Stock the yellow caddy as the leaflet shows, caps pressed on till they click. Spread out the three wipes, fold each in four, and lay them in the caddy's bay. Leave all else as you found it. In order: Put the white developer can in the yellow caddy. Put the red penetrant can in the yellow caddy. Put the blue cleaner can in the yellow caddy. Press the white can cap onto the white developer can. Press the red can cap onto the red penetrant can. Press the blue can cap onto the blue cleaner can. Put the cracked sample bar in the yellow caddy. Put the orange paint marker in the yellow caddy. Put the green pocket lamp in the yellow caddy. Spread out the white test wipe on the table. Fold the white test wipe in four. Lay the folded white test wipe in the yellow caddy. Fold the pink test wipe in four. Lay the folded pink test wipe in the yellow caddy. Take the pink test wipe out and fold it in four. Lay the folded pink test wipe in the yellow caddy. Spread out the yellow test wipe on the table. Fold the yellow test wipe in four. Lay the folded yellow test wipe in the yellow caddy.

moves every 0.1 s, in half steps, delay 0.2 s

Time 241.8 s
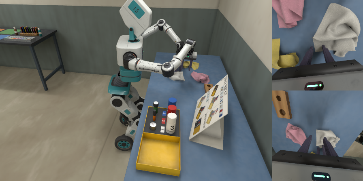C535 R604692607505596526402500518052e554655538 L600723654502600497417500444041e560626713

L500504500500500500494
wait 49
L500504500500500500490
L500504500500500500490
L500504500500500500490
L500504500501500498495
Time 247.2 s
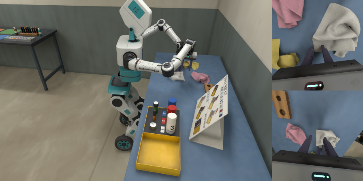C535 R604692607505596526402500518052e554655538 L600723654502600497417500444035e560626713

L499504502501500498503
hold
hold
L500504500500500500491
hold
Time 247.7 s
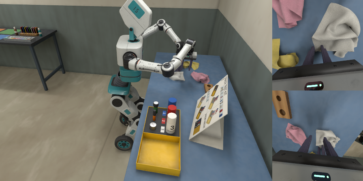C535 R604692607505596526402500518052e554655538 L600723654502600497417500444028e560626713

hold
hold
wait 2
L502504501500500500495
hold
hold
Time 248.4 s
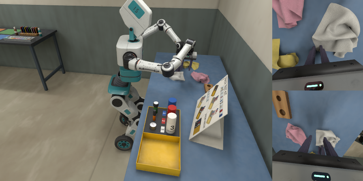C535 R604692607505596526402500518052e554655538 L600723654502600497417500444014e560626713

L499504502500500500494
hold
hold
L501504503502500501495
hold
